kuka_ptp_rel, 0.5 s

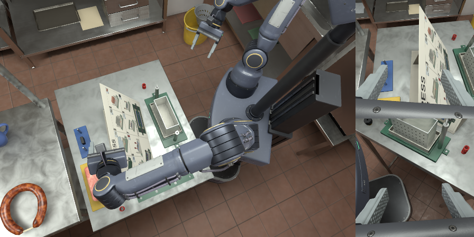R joints 9 -5 -12 132 25 53 67, 305 -188 246, 17 62 -77, 97 -26 0, 80. L joints 18 26 -23 71 46 81 67, 540 378 342, 44 -65 -62, -87 -48 -10, 80. Torso joints 576. Base. Camera 324 526 1102, 0 -37 -93, -96 -25 10

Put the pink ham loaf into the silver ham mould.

R: PTP_REL {A1 0.01, A2 -0.10, A3 -0.01, A4 0.07, A5 -0.02, A6 0.01, A7 -0.01}
L: PTP_REL {A1 9.83, A2 20.53, A3 -1.65, A4 -26.70, A5 0.87, A6 4.73, A7 6.77}
